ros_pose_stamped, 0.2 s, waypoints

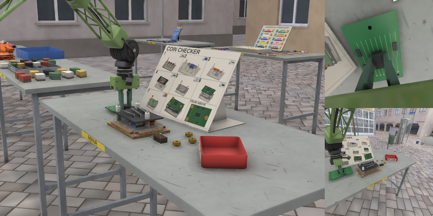R 932 308 866, 0 0 -100, -100 -1 0, 23. Base. Camera 264 -1069 1245, 51 83 -24, 85 -52 0
pose: {position: {x: 0.9325, y: 0.3079, z: 0.8664}, orientation: {x: 0.709, y: -0.705, z: -0.001, w: 0.000}}
gripper: {position: 0.0229}
base: {forward: 0.0000, left: 0.0000, turn_left: 0.000}

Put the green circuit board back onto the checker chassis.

pose: {position: {x: 0.9291, y: 0.2943, z: 0.9052}, orientation: {x: 0.709, y: -0.705, z: -0.001, w: 0.000}}
gripper: {position: 0.0118}
